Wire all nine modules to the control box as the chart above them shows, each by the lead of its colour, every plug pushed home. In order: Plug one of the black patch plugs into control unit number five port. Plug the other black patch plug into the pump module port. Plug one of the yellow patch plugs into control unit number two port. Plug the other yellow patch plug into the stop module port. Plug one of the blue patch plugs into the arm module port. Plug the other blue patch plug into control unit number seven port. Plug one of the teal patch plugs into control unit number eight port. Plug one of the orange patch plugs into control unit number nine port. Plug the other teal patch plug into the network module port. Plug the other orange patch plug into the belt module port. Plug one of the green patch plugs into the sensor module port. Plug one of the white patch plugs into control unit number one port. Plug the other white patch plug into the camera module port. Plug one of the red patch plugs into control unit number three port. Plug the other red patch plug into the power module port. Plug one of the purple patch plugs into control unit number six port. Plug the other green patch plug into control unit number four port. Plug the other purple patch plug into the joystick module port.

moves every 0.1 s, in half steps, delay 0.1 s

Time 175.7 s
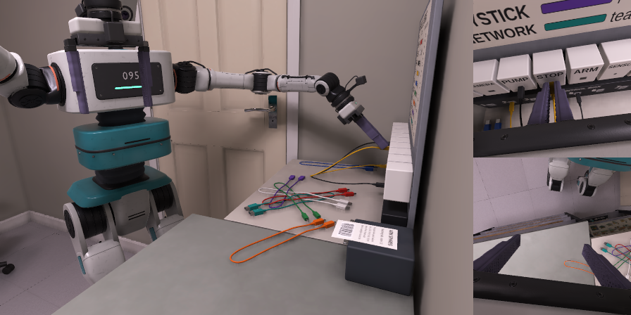C516 R434517416500600500573500568128e366461387 L613561483562572468454500411010e523512562

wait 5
L500502500500500500500
hold
hold
hold
L500502500500500500510
hold
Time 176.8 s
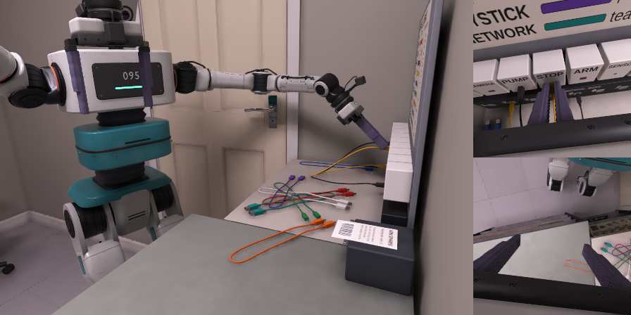C516 R434517416500600500573500568128e366461387 L613561483563571468454500411010e523512563

hold
hold
hold
hold
L488478508498500499500
L476460522
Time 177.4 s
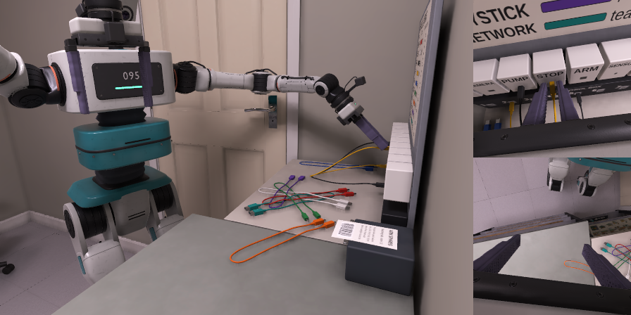C516 R434517416500600500573500568128e366461387 L613561484563571468454500411020e523512563

L484462550
L500476572500500500503
L517490589
L525496601
L529498607
